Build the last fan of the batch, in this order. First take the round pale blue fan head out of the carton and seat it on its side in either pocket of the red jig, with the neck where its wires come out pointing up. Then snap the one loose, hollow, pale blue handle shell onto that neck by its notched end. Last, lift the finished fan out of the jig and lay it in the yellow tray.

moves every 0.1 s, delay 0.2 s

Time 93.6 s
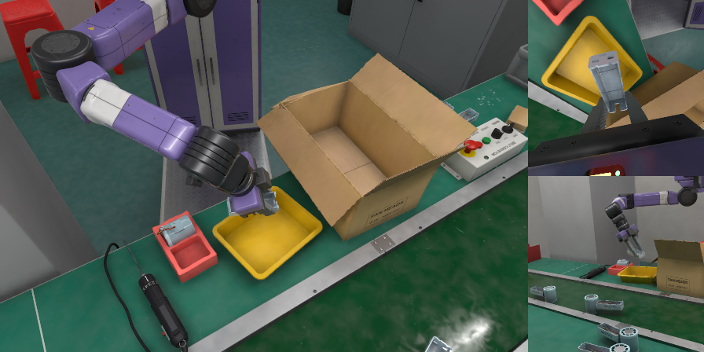C550 R506669375535587534473474593035e414604403

R500500501491479492500
R501503501496489496500
R503509502499497499500
R504518503
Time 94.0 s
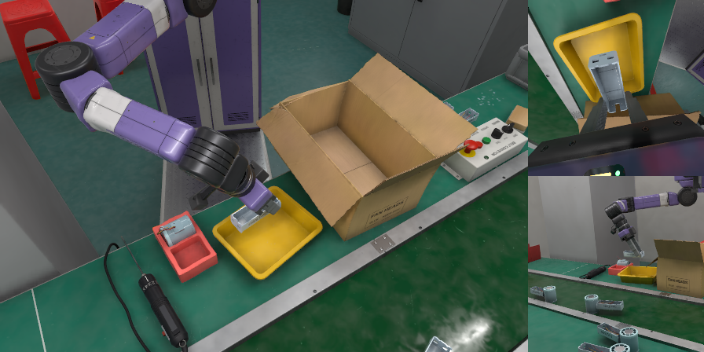C550 R506670375535587534433498574035e414609403

R505525504
R505528503
R503528502
R502526502
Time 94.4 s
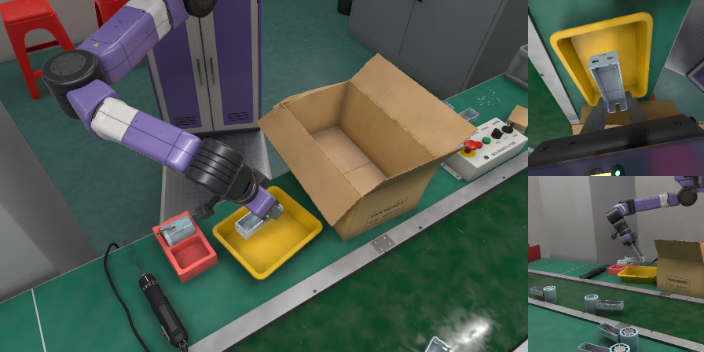C550 R508678376535587534430499572035e415614403

R501524501
R501518501
R500513500
R500508500
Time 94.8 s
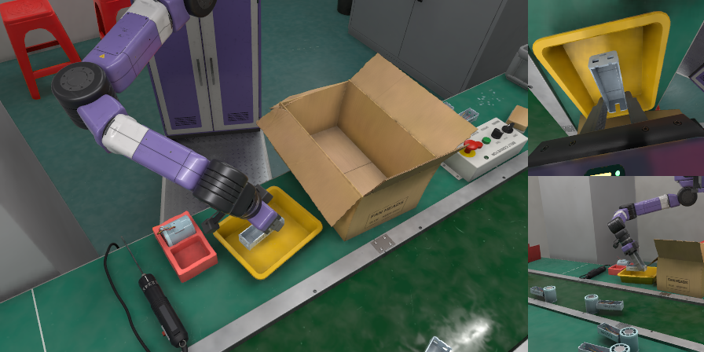C550 R509690377535587535431499572035e417621404

R500503501
hold
hold
hold
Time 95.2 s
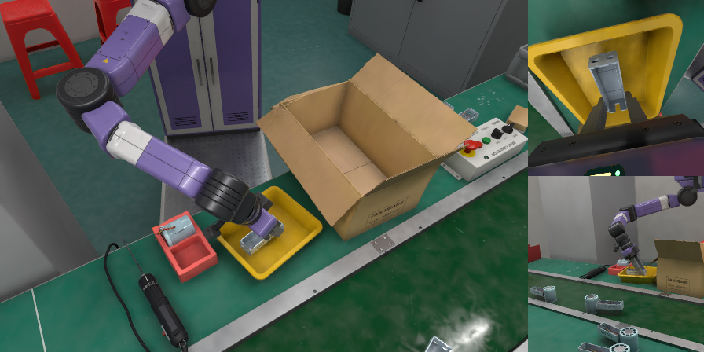C550 R509694377535587534431499572035e417623404

R500490500
R500480500
R500470501
R500465501500499500500
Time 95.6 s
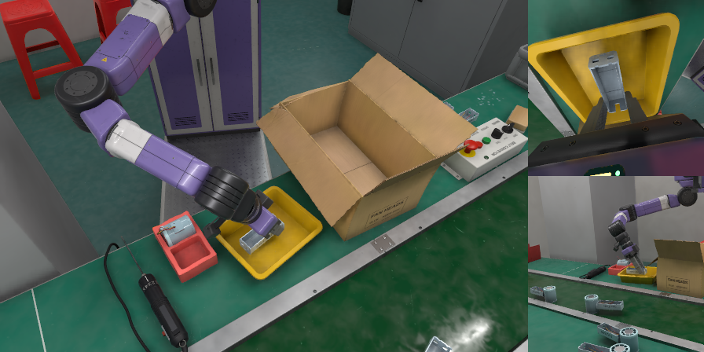C550 R509692377535587534431500572035e417622404

R500465501
R498469501501501499500
R489475500505506497500
R478482499510511496500e480499510
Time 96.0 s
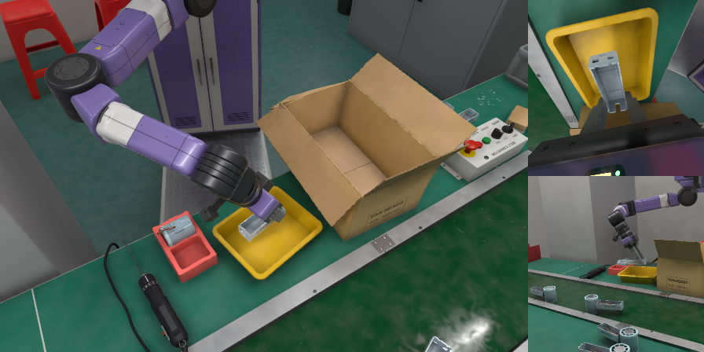C550 R509678377535587534430500572035e416615403

R467490498513513495500
R458495497513512495500
R454497497513512496500
R454497497514512496500
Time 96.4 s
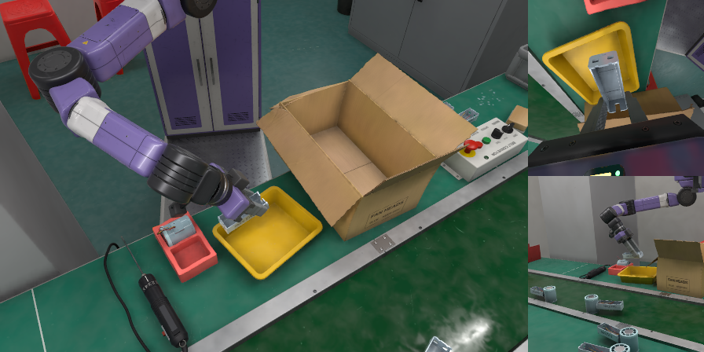C550 R497671376546579540443492582035e407614408

R454496497514511496500
R454495497514510497500
R454494497515509497500
R456493497516509497500
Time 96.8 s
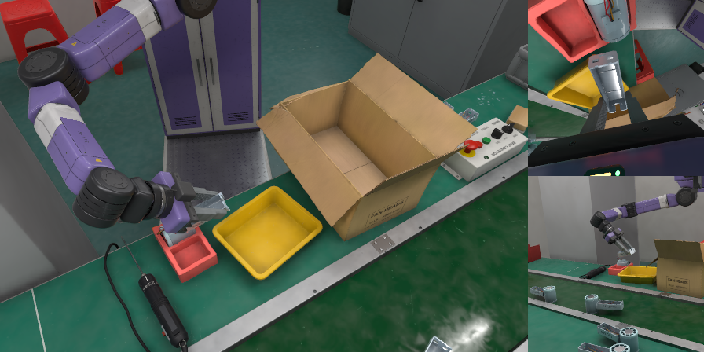C550 R476670374559567546457477587035e396619416

R462493497516509497500
R470494498516509499500
R484496499518511506500
R496498500522515514500
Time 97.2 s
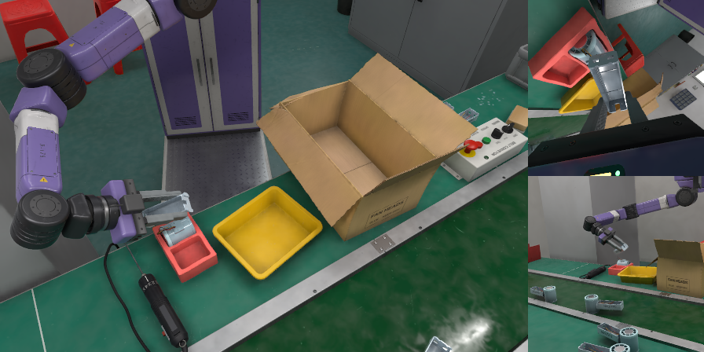C550 R458668373569551551468458585035e393622420

R500499501527519520500e498483497
R501499501531522524500
R501498500534523526500
R501498500534524525500
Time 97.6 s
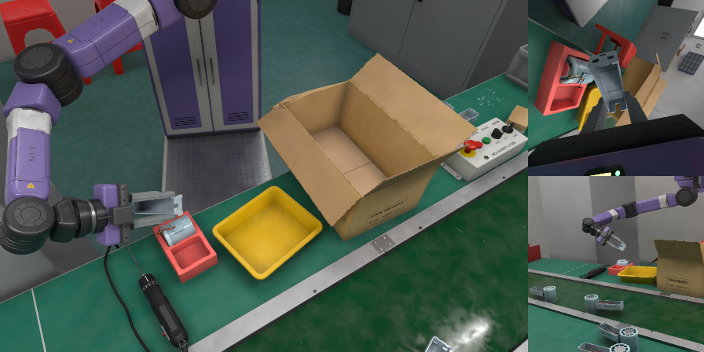C550 R455667372571548552503425566035e392619420

R500499501534524525500
R500499501534524525500
R500498500534524526500
R500498500534524526500
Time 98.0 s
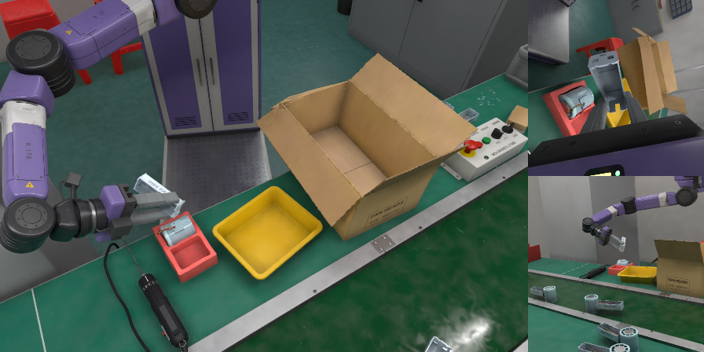C550 R455667372570548552550414511035e393612418

R501499501535524525500
R500499501535524525500
R500499501534523526500
R501498501533522525500e510480493
